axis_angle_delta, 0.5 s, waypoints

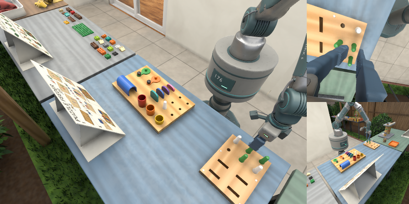R 428 332 106, -4 1 -100, -100 -1 4, 27. Base. Camera 948 294 729, -42 -47 -78, -76 65 1

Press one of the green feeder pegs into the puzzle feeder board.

position: 0.0 -0.1 -0.6; rotation: 0.99 0.14 0.02 0.2
base: 0.0 0.0 0.0
